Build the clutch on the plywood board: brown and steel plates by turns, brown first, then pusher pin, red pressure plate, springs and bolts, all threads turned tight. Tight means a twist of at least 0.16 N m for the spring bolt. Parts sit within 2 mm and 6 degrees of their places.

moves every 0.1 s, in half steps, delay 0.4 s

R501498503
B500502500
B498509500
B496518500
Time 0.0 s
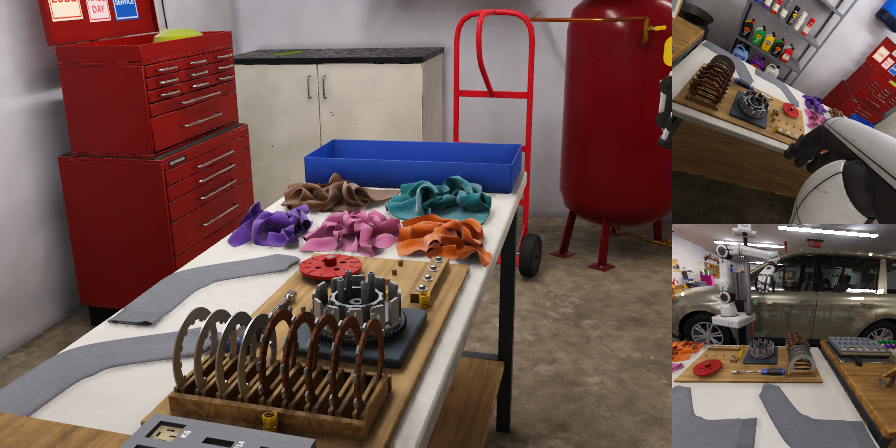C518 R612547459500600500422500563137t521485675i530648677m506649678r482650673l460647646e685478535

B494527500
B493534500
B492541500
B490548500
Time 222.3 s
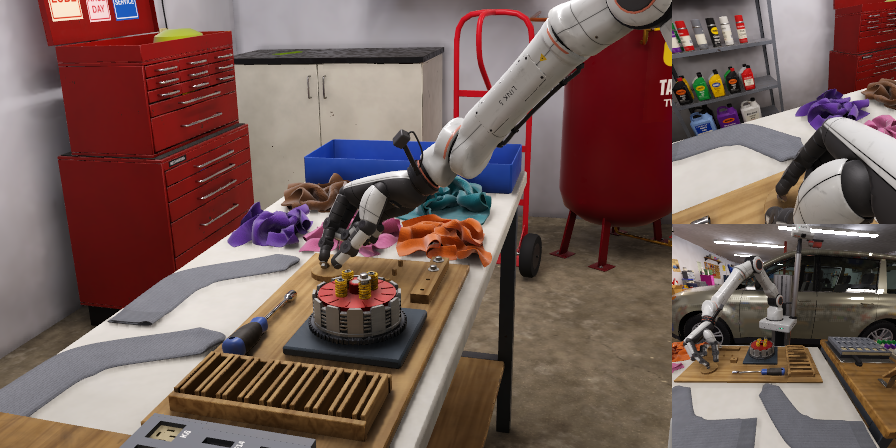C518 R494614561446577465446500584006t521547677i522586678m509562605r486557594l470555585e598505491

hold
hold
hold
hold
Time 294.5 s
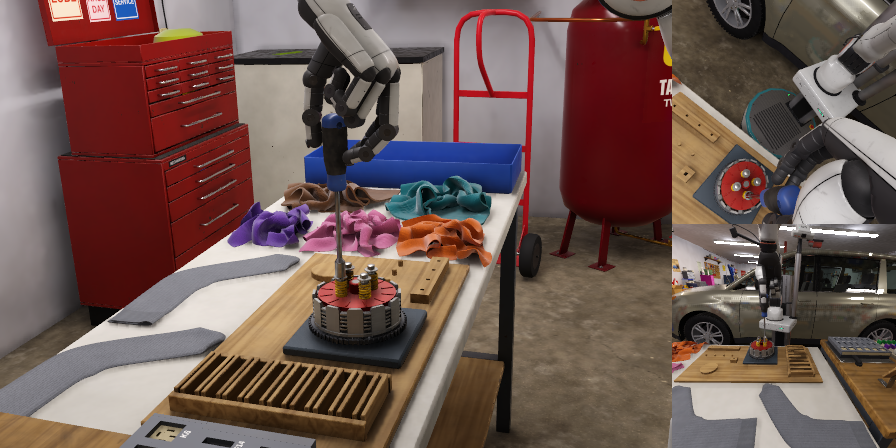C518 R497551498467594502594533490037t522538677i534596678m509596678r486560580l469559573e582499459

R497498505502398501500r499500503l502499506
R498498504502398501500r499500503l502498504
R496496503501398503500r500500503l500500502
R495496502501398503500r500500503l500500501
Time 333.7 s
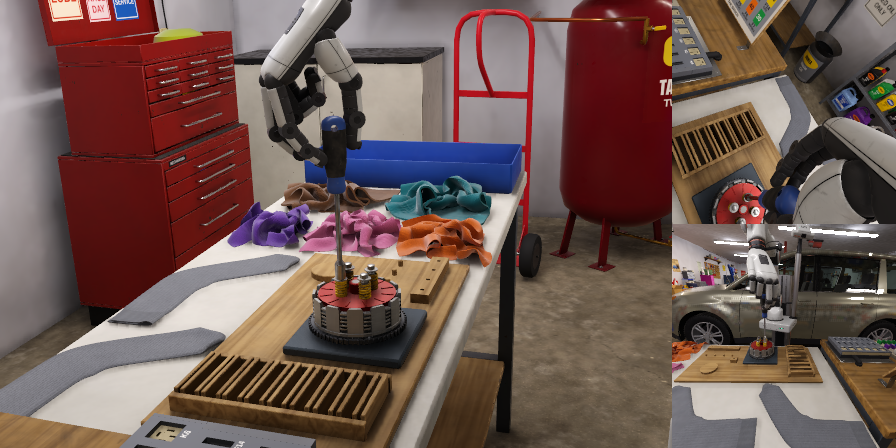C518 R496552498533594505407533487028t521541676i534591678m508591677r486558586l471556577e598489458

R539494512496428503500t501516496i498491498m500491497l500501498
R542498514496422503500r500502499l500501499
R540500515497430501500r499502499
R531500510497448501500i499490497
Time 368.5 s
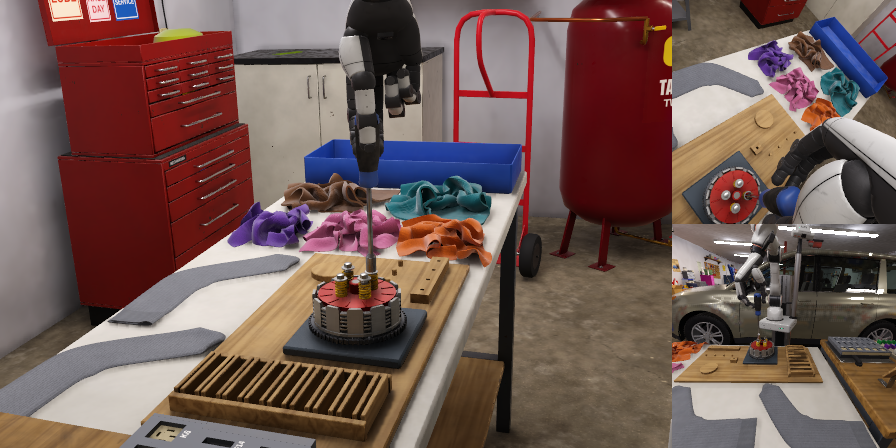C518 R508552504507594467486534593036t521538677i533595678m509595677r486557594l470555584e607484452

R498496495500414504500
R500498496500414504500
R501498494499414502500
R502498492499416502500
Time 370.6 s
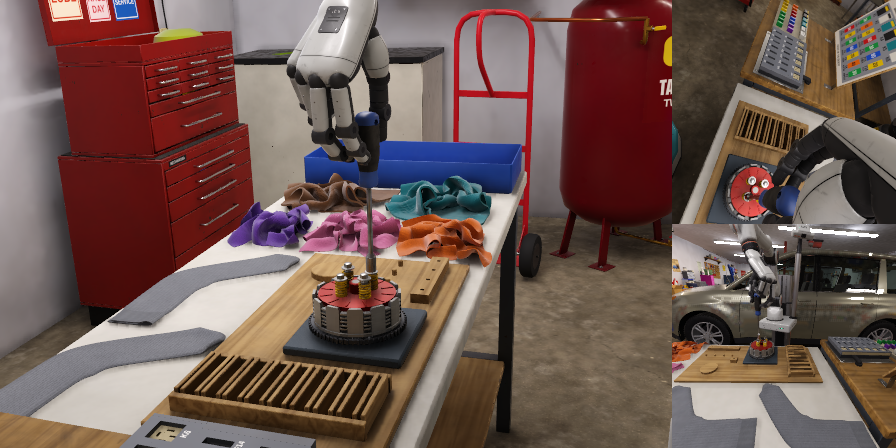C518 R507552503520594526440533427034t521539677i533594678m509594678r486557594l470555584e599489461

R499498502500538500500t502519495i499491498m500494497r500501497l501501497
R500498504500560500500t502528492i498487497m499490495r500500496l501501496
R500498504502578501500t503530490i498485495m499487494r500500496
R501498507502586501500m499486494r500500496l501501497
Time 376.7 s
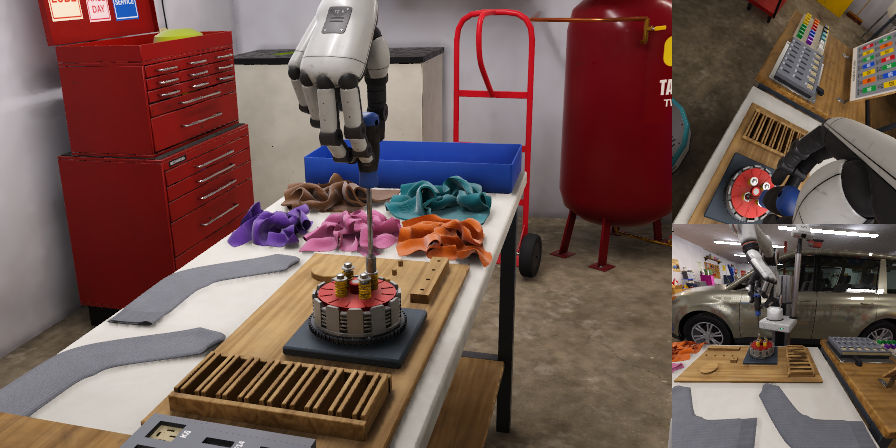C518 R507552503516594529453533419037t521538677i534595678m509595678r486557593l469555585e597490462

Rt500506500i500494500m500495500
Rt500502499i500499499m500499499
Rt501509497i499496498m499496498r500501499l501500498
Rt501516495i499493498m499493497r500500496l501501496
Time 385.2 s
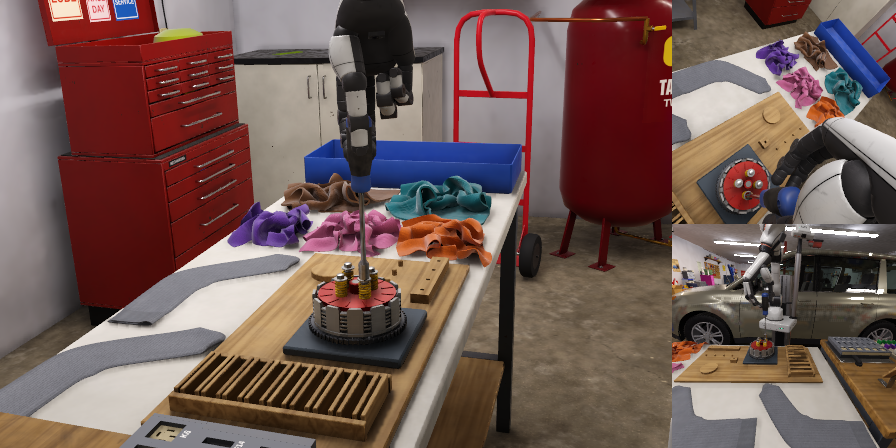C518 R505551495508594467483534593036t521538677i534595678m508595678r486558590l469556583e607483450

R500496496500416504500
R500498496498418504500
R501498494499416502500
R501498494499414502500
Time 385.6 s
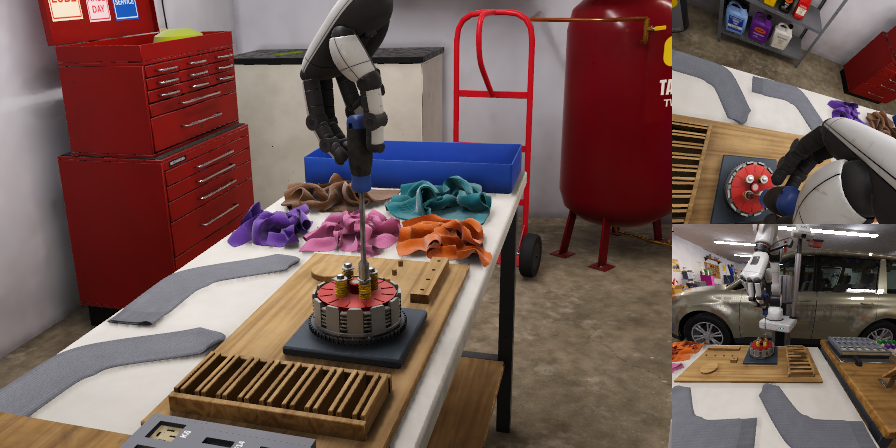C518 R504551495526594478432534565036t521538677i534595678m509595678r486558593l470556585e609483450

R503498495497414501500
R504498495497416501500
R505498494497416501500
R506498492497416501500
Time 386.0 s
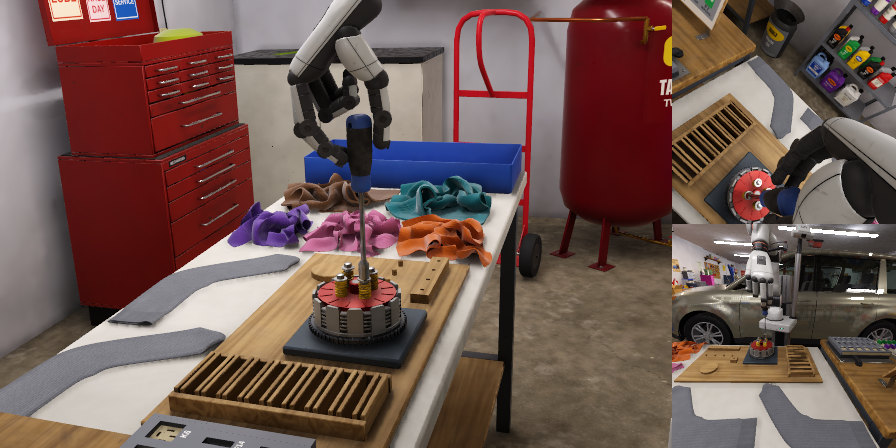C518 R504551495534594501406534502036t521538677i534595678m509595678r486557594l470556585e607484453

R507498495498416499500
R508498497496416498500
R508500497496418498500
R508500497499418497500
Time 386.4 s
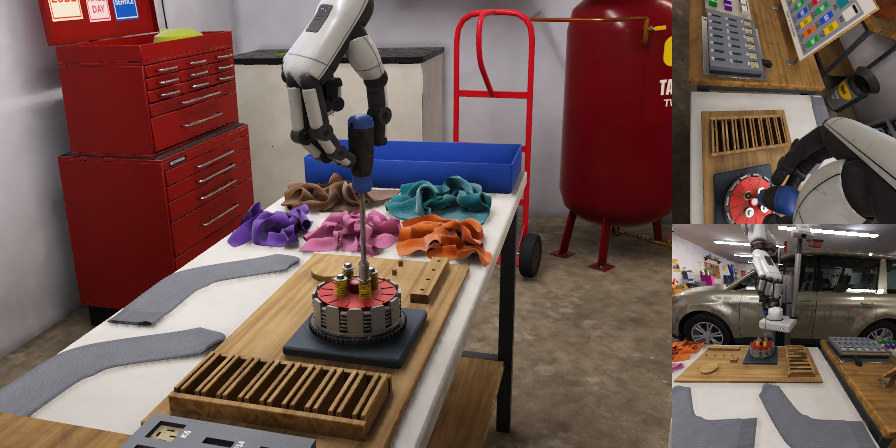C518 R504551495526594522424534444036t521538677i534595678m509595678r486557594l470556585e602486456

R510498498499418497500
R509498500499428497500
R507500499500444496500
R504500500500466496500
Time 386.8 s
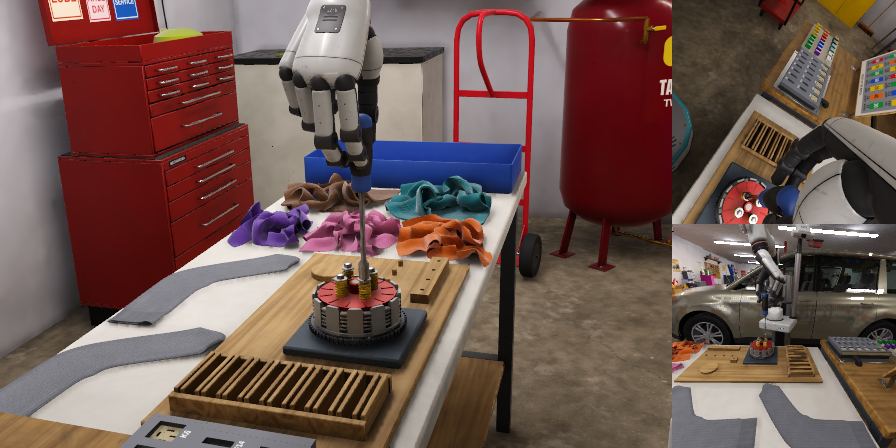C518 R505551495510594532466534412036t521538677i534595678m509595678r486557594l470556585e597489459

R503500499500488496500
R504498500499498497500
hold
hold
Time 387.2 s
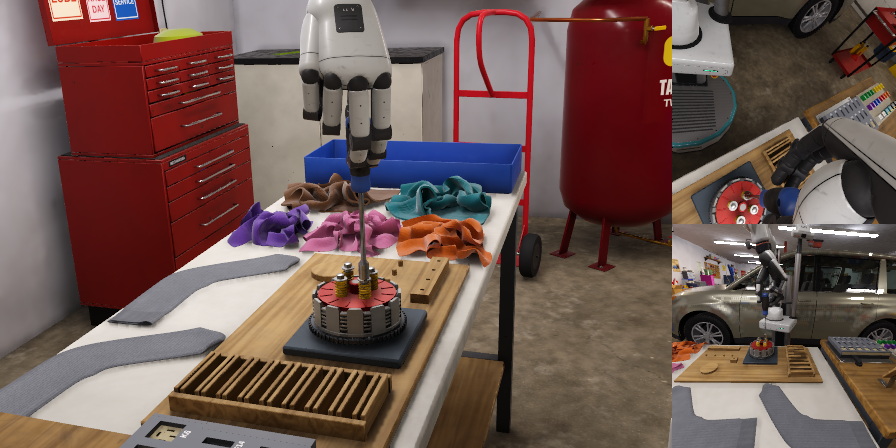C518 R505551494494594533513534407036t521538677i534595678m509595678r486557594l470556585e593492459

Rt500502500i500499500m500499500
Rt500506500i500496500m500495500
R503498499501502498500i500496500
R501498498501506498500t500501500i500495500m500499500
R499500497500522500500t500504499i499499500m499498500
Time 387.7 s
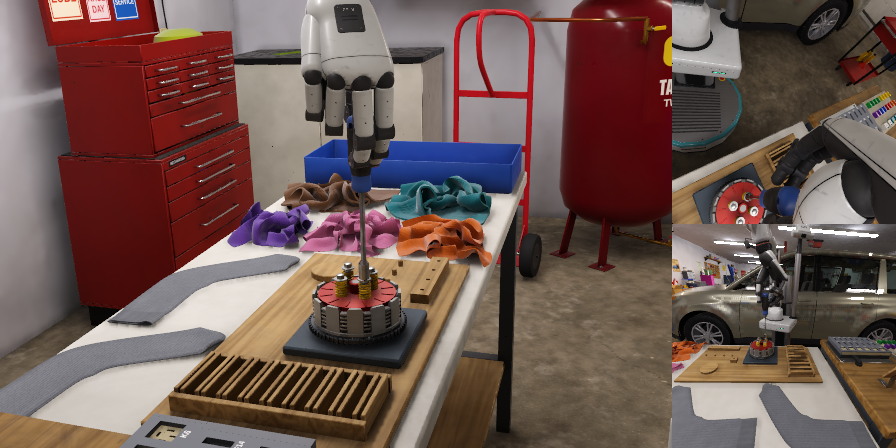C518 R505551495494594533516534407035t521539677i534595678m509595678r486557594l470556585e591493460

R498500499500542500500t501512497i499497499m499495498r500501497l500500498
R497498501500562500500t502518495i499494498m499492497r500500496l501500496
R496498503502578501500t502520494i499492497m500491496r500500496
R498498504501584503500t502518495i499491498r500500496l501501496
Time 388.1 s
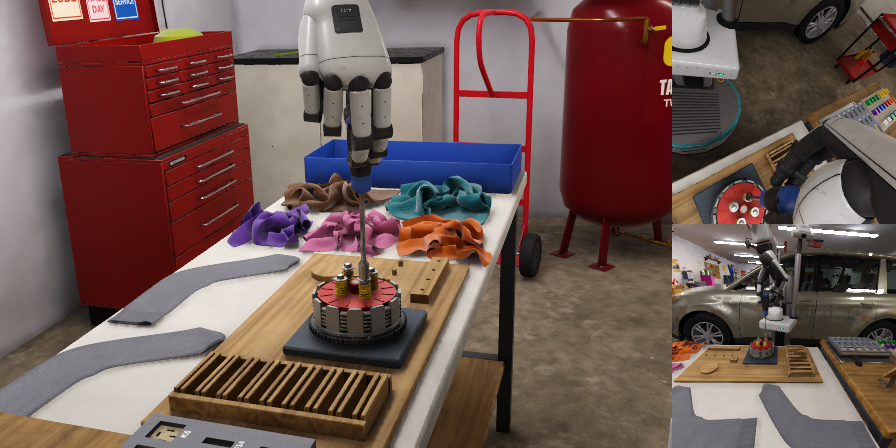C518 R505551494498594534509534406030t521540677i534591678m509593678r486557594l470556585e591493460

R498498504502584505500i498491498m500491497r500500496l501501496
R499498506503584504500r500500496
R499498506503586504500r500501496l500501497
R500498509503586504500t503518495r500501496l500501497
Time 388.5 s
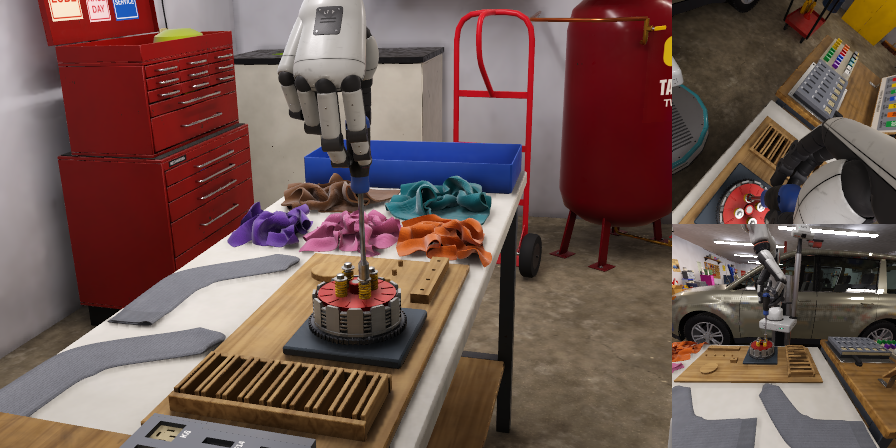C518 R504551494517594530459534415027t521544676i534591678m509592677r486557589l470556580e594491459

R502498510503584504500
R503498508503584504500r499501497l500501497
R503498508504586502500
R505498507504586500500r499502498l500501498
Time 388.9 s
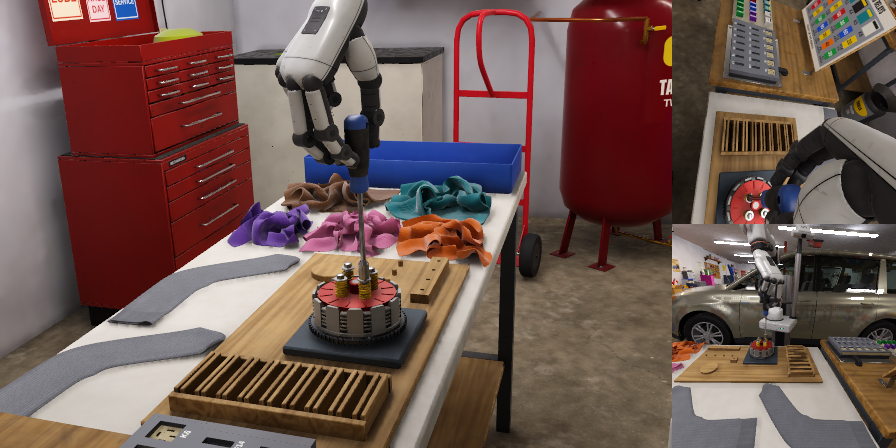C518 R504551494531594514416535458027t520544676i534591678m508592678r486557584l470558576e601487457

R505498507504584500500
R507498508502584501500
R508498506502586501500r500502499
R509498504503588499500
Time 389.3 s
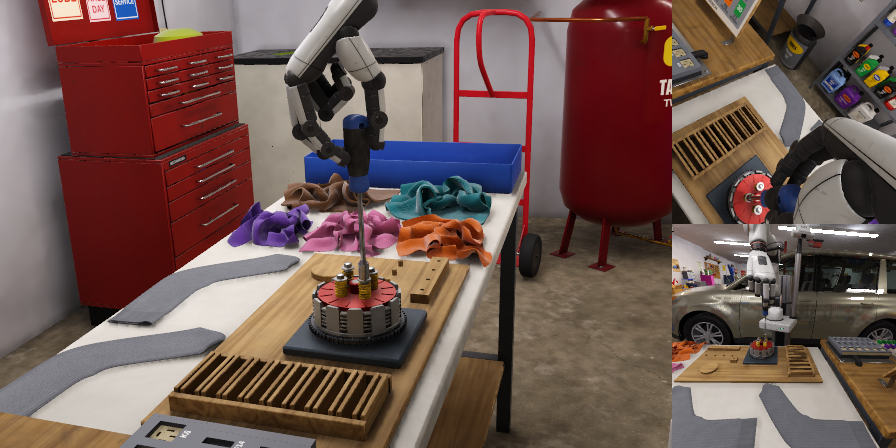C518 R504551495533594493408534518027t520544676i534591678m508592678r486559581l469559573e607484453

R509498504502590496500
R511498505502594496500
R510498503501598498500
R512498499499602497500
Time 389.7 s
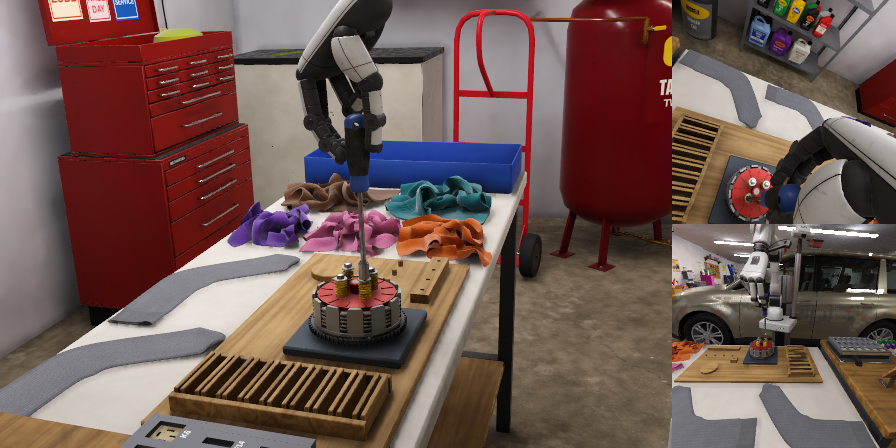C518 R504551495521594475438533571027t520544676i534591678m508592678r486561580l469559572e610482450

R512498499500604496500
R512498497500602496500
R512498495499602497500
R510498494496602498500
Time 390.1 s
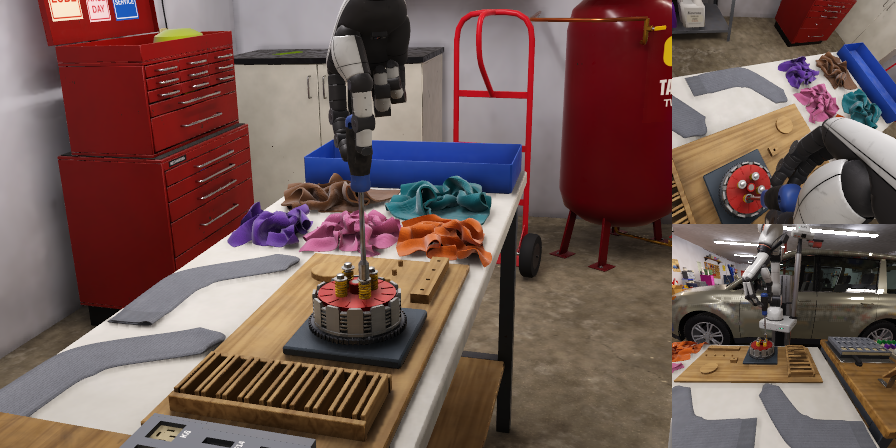C518 R505551496498594467503533594027t520544676i534591678m508592678r486561580l469559572e608483449

R508498493496602498500
R506498492496602498500
R504498491496602498500
R503498493496602498500
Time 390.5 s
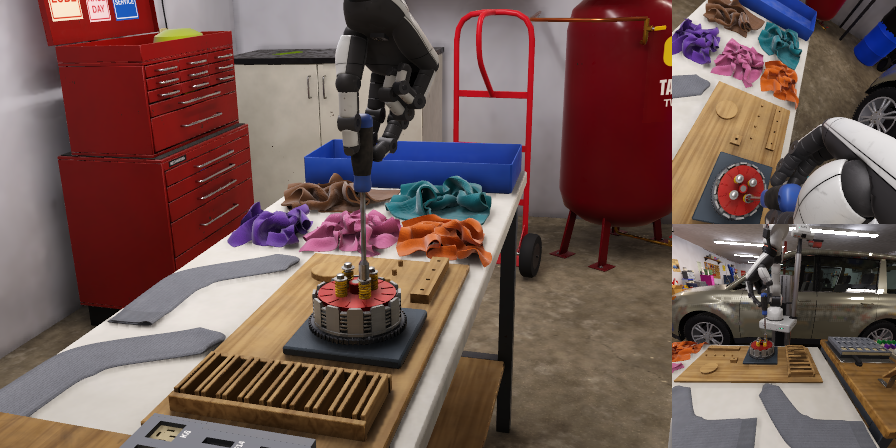C518 R505551496475594479569533565027t520544676i534591678m508592678r486561580l469559572e600486451

R502500492497602501500
R502498492497600501500
R502498492497596501500
R498498495498586504500
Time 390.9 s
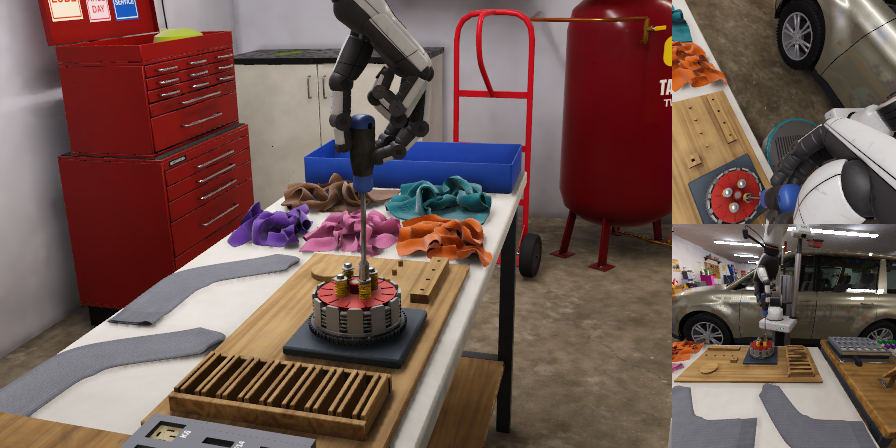C518 R506551495468595502595532497027t520544676i534591678m508592678r486561580l469559572e592491455

R497498496498572504500
R501498498498556504500
R502498501498532504500
hold
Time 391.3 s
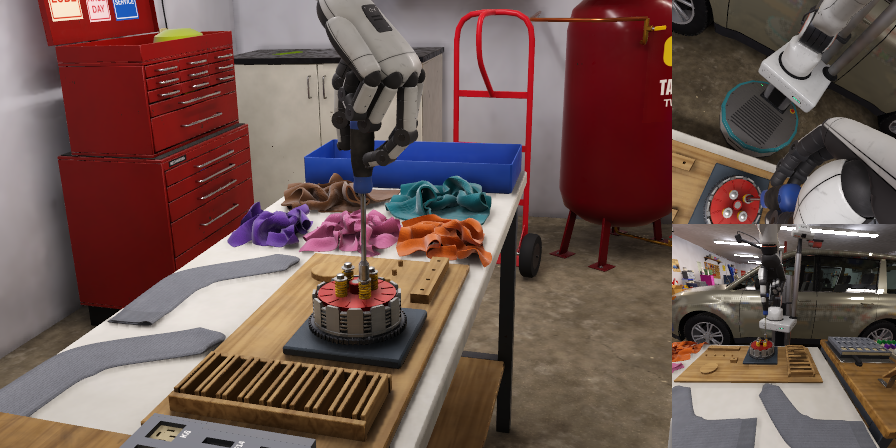C518 R505551495476595522574533441026t520544676i534591678m508592678r486561580l469559572e589494458

Rt503514496m500492497
Rt503512497i498492498m500493498r500501499
Rt503511498i498493498m500494498
hold
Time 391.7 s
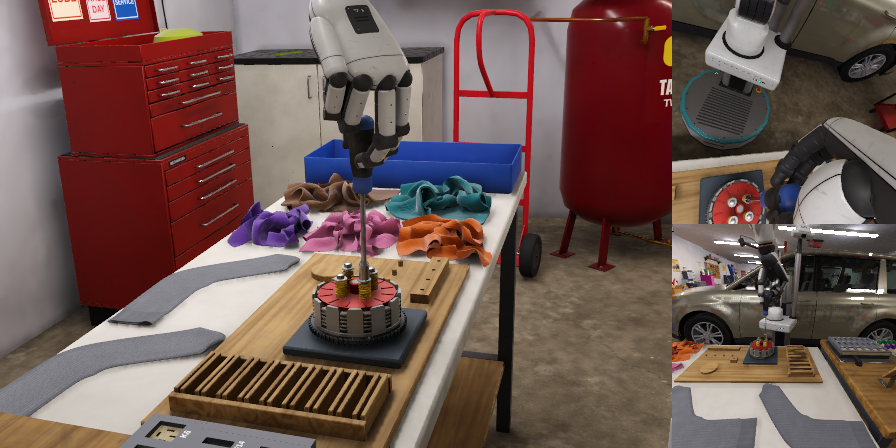C518 R505552494484595528548533419026t520544676i534591678m508592678r486561580l469559572e589494459

Rt502510498i499494498m500495498
Rt501504499i500497499m500498499
R502498501t500500499i500501500m500501500
R504498502502482501500t500499499i500501500
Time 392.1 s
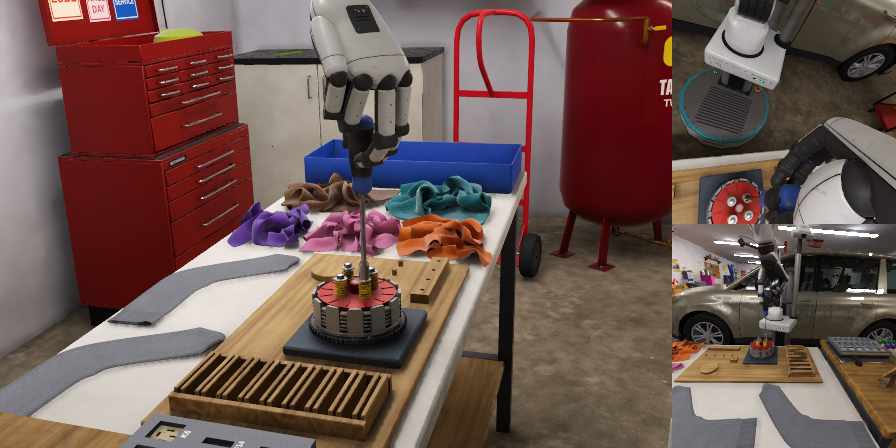C518 R505552494483594528549533419027t521543677i533591678m508591678r486561579l469559572e589494459

R505498503502460501500t500499500i500502500m500502500
R507498503500440500500t500498500i500503500m500503500
R506498505500424500500t500498500i500503500m500504500
R505498507500412500500t500498500
R505498507501404498500t500498500m500501500r500499502l500499502
R504498506501398498500i500499500m500499500r500500505l501496504
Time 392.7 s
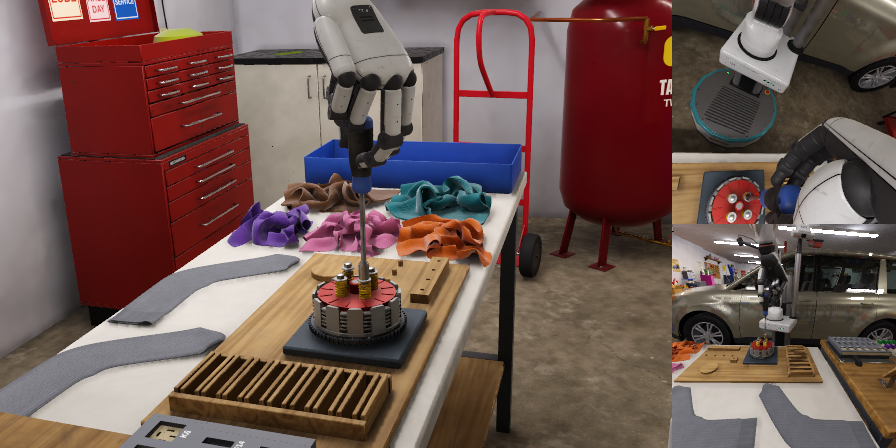C518 R505551495479594526560534427031t521541676i534593678m508593678r486562579l469559572e589493459

R502498505503398499500t501499500r500498506l501498507
R501498507503398499500r500497509l501499505
R501496507503398499500m501500500r500497507l500500503
R499496506503400499500r500498506l500500502
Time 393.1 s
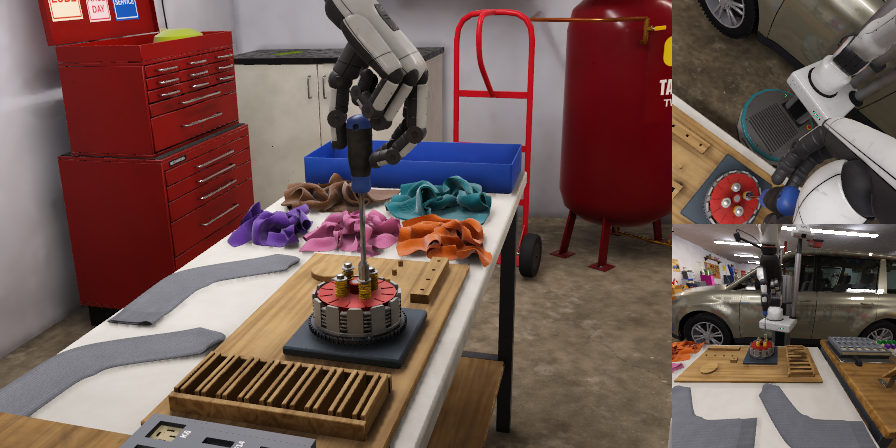C518 R505552495467594503593534488037t521538676i534596678m508596678r486561581l469558573e592491455

R497496505502398501500r500500503l500500502
R496496505502396501500r500500502l501500502
R496496503501398503500l501500502
R495496502501398503500l500500503
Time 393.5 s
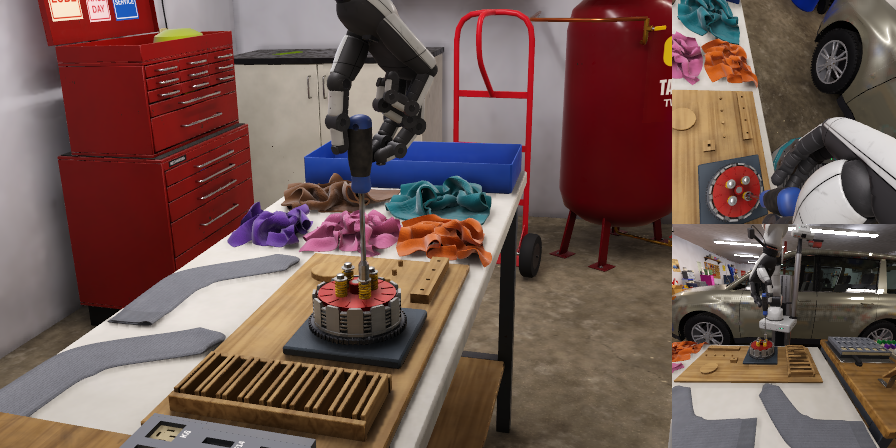C518 R505552495474594479575533558036t521538676i534595678m509595678r486558591l469556580e599487452

R494496499501398503500
R495496497501400503500l500500502
R496494498500404504500
R497496496500408504500
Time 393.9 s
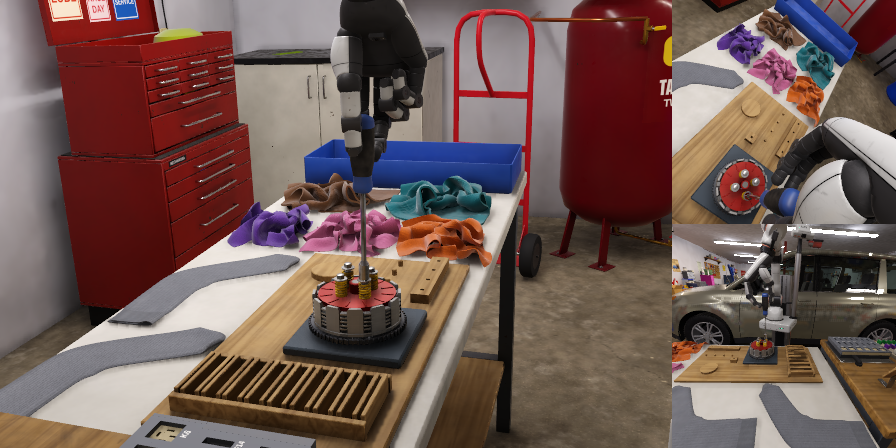C518 R505552495495594467521534592036t521538676i534595678m509595678r486557593l470556582e604484450

R498496495500412504500
R498496495500414504500
R500496496498416504500
R501496494498414504500
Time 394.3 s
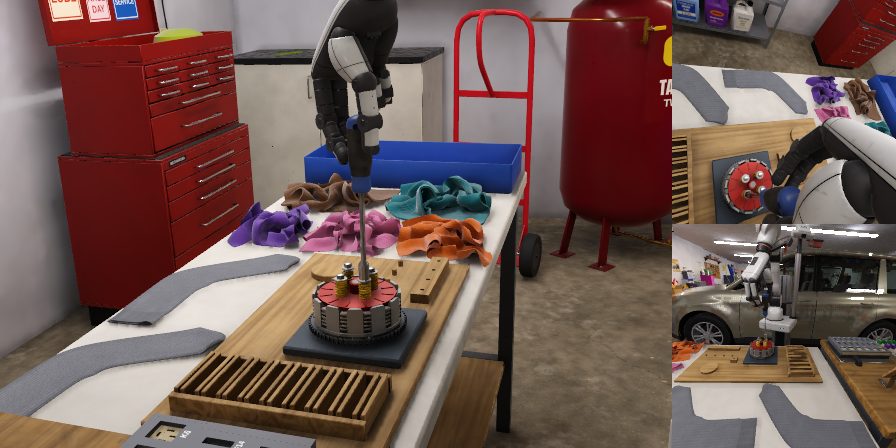C518 R505552495520594472452535580036t521538676i534595678m509595678r486557593l469556585e608483450

R502498492498414504500
R503498495496416503500
R503496495497416501500
R505498494497414501500
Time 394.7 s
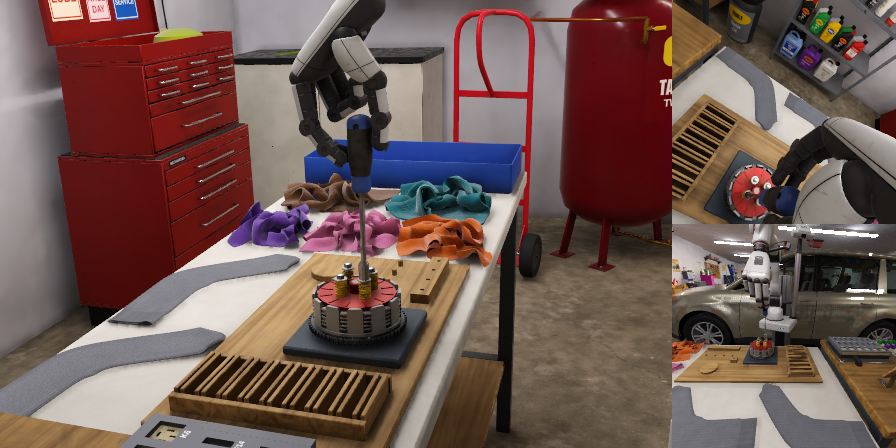C518 R504551495534594492410535525036t521538676i534595678m509595678r486557593l469556585e607484452

R505498494497414501500
R507498495498414499500
R509498495498416499500
R508498497498416499500
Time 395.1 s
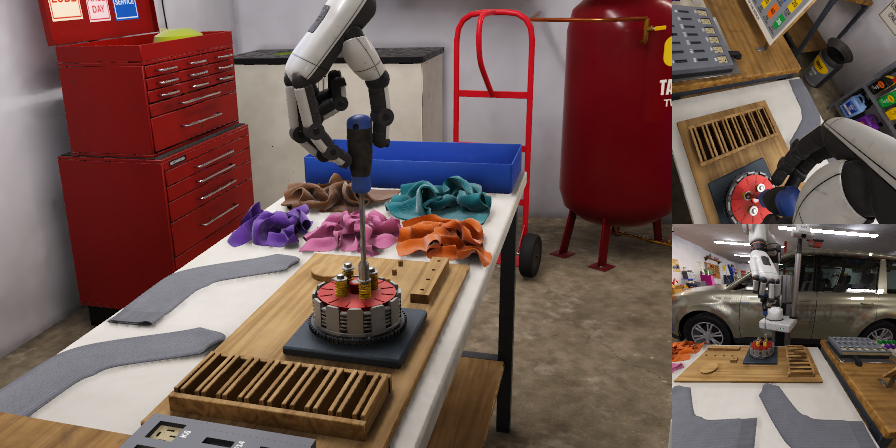C518 R504551495532594511410534472036t521538676i534595678m509595678r486557593l469556585e604485455

R508498497499416497500
R508498497499420497500
R507500499499430497500
R507498499500440496500
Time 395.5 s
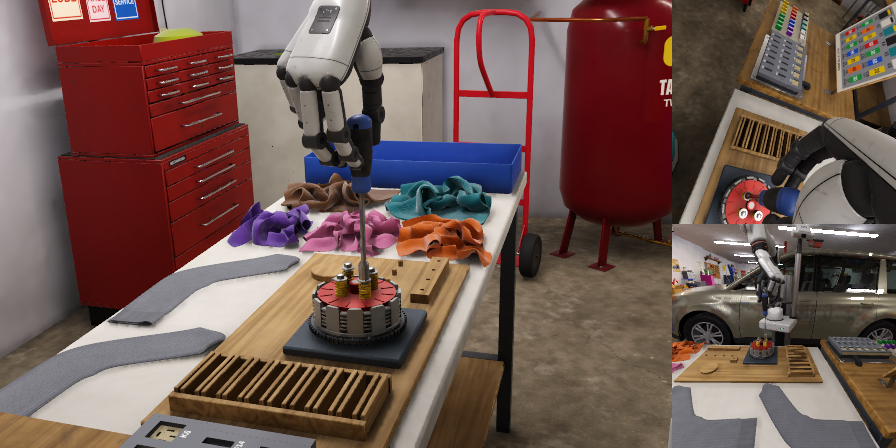C518 R505551495515594530453534419036t521538676i534595678m509595678r486557593l469556585e597489458

R504498500500462496500
hold
R503500499
hold
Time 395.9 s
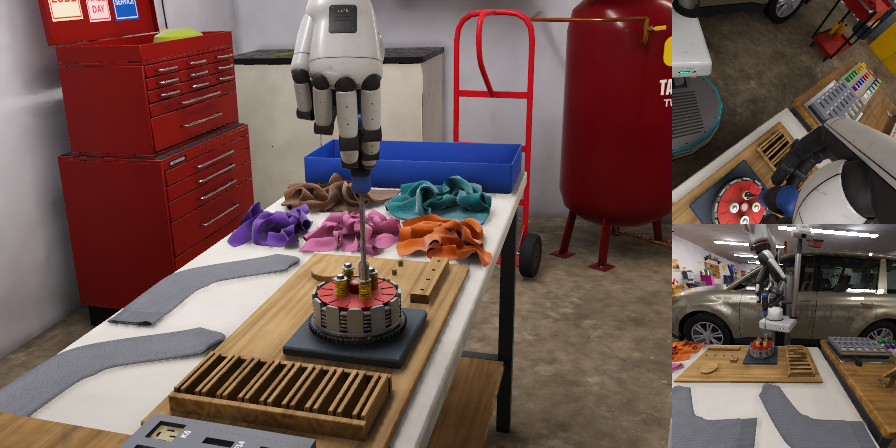C518 R505551495496594534505534406036t521538676i534595678m509595678r486557593l469556585e592492459

Ri500499500m500499500
Rt500504500i500495500m500495500
hold
Rt500504500i500495500m500495500
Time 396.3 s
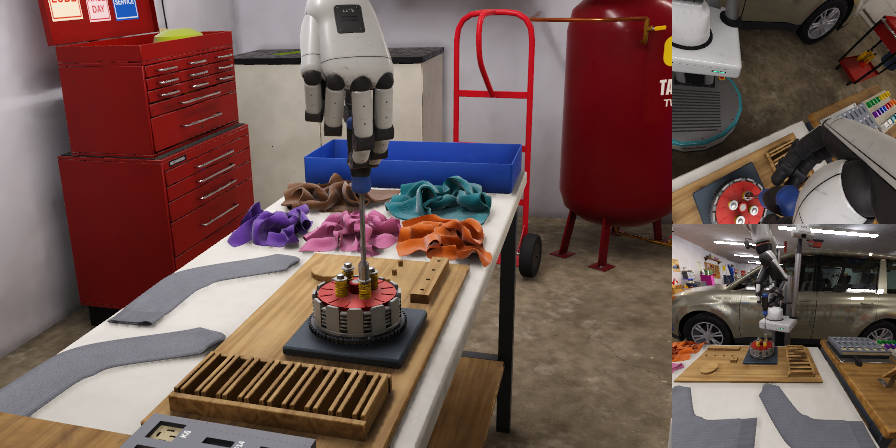C518 R505552495494594533516534407036t521538676i534595678m509595678r486557593l469556585e591493460

Rt500499500i499500500m500495500
Rm500495500
Rt500503499i500497499m500500499
Rt501511498i500494499m499498499r500500498l501500498
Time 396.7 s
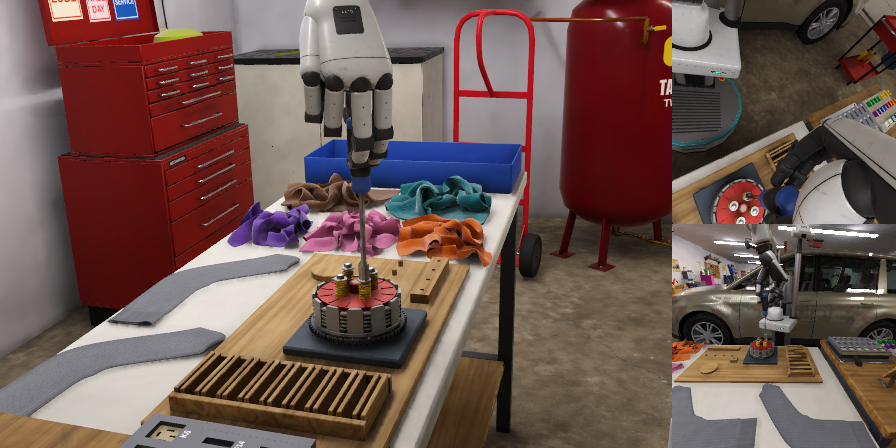C518 R505551495494594533516534407030t521540677i534592678m509591678r486557593l469556585e591493460

Rt501514497i500493498m499497498r500500496l501501496
Rt501514497i499493498m500495498r500500496
Ri498492498m500495498r500500496l501501496
R503498499500516500500r500500496l501501497
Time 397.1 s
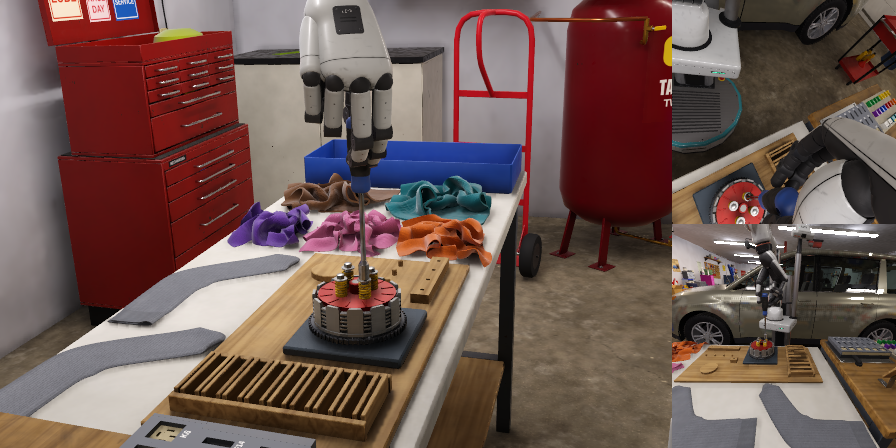C518 R505552495494594533516534407030t522539677i534591678m509589678r486557593l469556585e591493460

R501498498500536500500t501513497m500494498r499500496l500501497
R499498502500556500500t502514496i499491497r499501496l500500497
R496498503502572501500t502516496i499490497m500493497r500501496l500501497
R496498503501582503500t502518495i498489497m500492497r500501496l500501497
